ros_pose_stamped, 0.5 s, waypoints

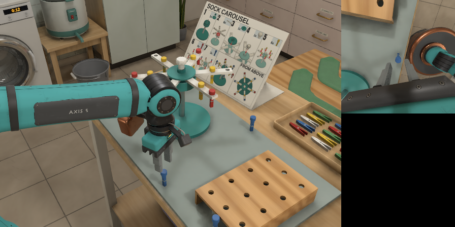R 450 56 107, 0 0 -100, -75 -66 0, 35. Camera 297 -625 807, 20 77 -61, 96 -27 -3
pose: {position: {x: 0.4498, y: 0.0563, z: 0.1070}, orientation: {x: -0.910, y: 0.415, z: -0.001, w: 0.001}}
gripper: {position: 0.0350}

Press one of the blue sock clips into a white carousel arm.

pose: {position: {x: 0.4498, y: 0.0563, z: 0.0750}, orientation: {x: -0.910, y: 0.415, z: -0.001, w: 0.001}}
